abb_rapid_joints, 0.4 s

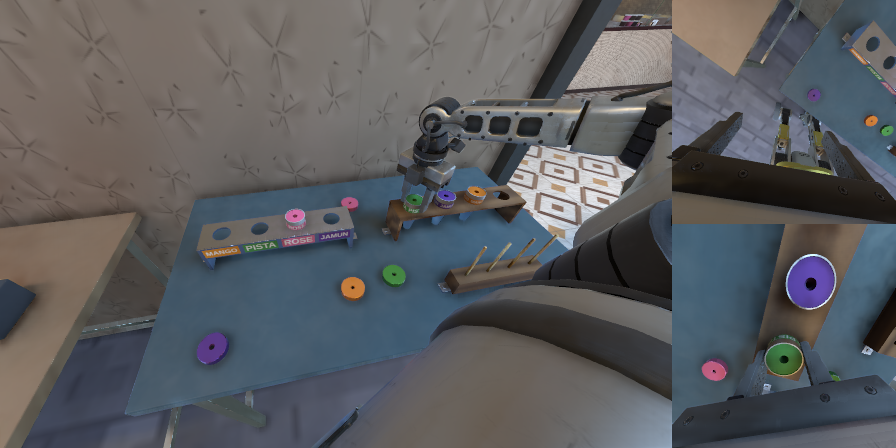R joints 100 86 -113 99 -91 77 -83, 369 -472 100, 0 0 -100, -99 -10 0, 45. L joints 131 49 -101 112 122 -98 63, 357 188 351, 0 0 -100, 0 -100 0, 110. Torso joints 440. Base. Head -35 46. Camera 106 -46 494, 57 -40 -72, -57 -82 0
T_ROB_R: MoveAbsJ [100.2,85.7,-112.9,99.0,-91.0,77.4,-82.7], vmax, fine, tool0;
T_ROB_R: g_MoveTo 45.4;
T_ROB_L: MoveAbsJ [130.5,48.7,-101.3,111.9,121.8,-98.4,63.0], vmax, fine, tool0;
T_ROB_L: g_MoveTo 110.0;
Set_torso [439.6];
Set_base [0.0,0.0,0.0];
Set_head [-35.1,45.9];

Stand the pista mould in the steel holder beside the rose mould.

T_ROB_R: MoveAbsJ [103.7,86.8,-108.2,100.2,-89.8,85.6,-82.7], vmax, fine, tool0;
T_ROB_R: g_MoveTo 35.4;
Set_base [-0.1,0.0,0.0];
